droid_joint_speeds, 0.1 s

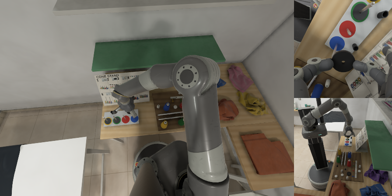R joints -63 54 42 106 -66 51 24, 9 523 171, 1 -1 -100, -14 99 -2, 41, tips 0 -32 159, 30 97 175, 0 31 160, -30 97 175. Torso joints 929. Base. Head 59 64. Camera -28 210 977, 23 37 -90, 86 -52 0

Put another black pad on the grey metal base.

[-0.31, 0.08, -0.03, -0.13, 0.01, 0.01, 0.41, 0.83, 0.000, 0.000, 0.000, 0.000, 0.000, 0.000, 0.000, 0.000, 0.000, 0.000, 0.000, 0.000, -0.007, 0.000, 0.000, 0.00, 0.00, 0.00]
